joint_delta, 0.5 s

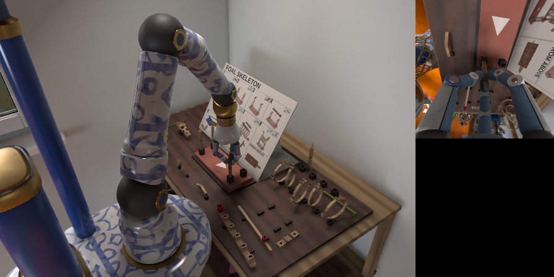R joints -26 21 -6 120 0 37 50, 429 129 137, 4 -2 -100, 87 -50 4, 7, tips 0 -11 146, 10 6 146, -10 5 146. Torso joints 508. Base. Camera -136 -531 833, 48 66 -57, 78 -62 -6

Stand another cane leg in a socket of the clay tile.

R500499500499500502500507t500496500i503502500m496502500
